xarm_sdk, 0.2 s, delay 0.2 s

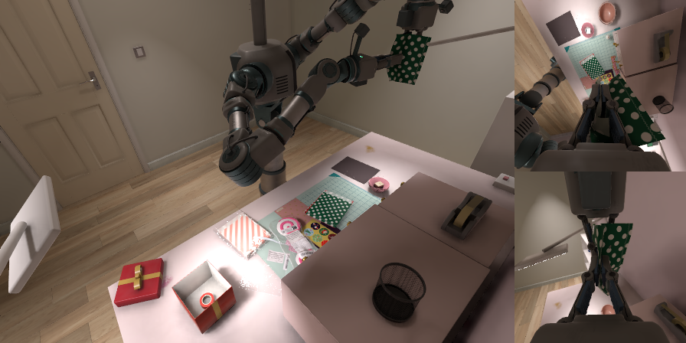R 476 -118 603, 68 73 3, 73 -68 -1, 3. L 504 -87 592, 0 0 -100, 73 -69 0, 2. Base. Camera 529 -957 817, -44 67 -60, 87 49 -9
right.set_servo_cartesian([475.6, -118.2, 603.4, -12.3, -88.1, -120.9])
right.set_gripper_position(25)
left.set_servo_cartesian([503.9, -87.2, 592.0, -179.8, -0.1, 46.6])
left.set_gripper_position(14)
base.move(0.0, 0.0, 0.0)

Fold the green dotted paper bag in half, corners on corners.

right.set_servo_cartesian([472.5, -123.0, 603.9, -14.6, -88.1, -118.6])
right.set_gripper_position(70)
left.set_servo_cartesian([504.1, -85.8, 591.9, -179.8, 0.1, 46.5])
left.set_gripper_position(147)
base.move(0.0, 0.1, 0.0)
